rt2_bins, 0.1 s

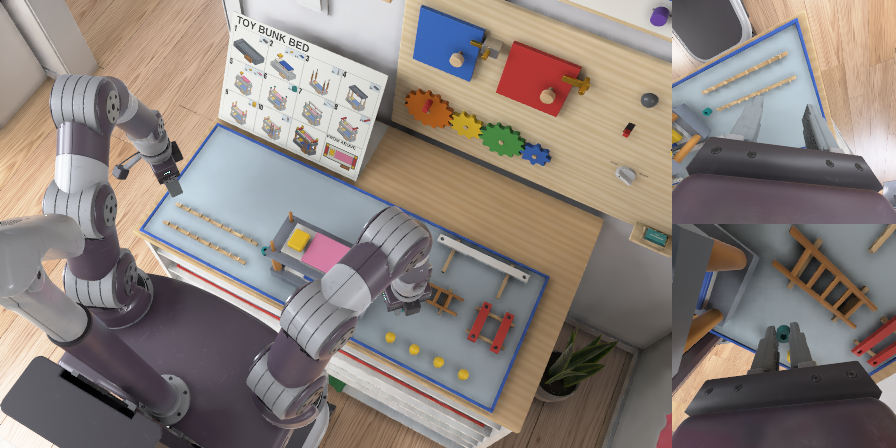R 372 -280 780, 1 0 -100, 71 -70 1, 19. L 364 316 869, 0 0 -100, 55 83 0, 56. Base. Camera -105 -379 2188, 38 21 -90, 47 -88 -1

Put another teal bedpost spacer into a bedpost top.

0 129 135 149 128 128 132 231 128 128 128 128 128 128 103 128 128 128
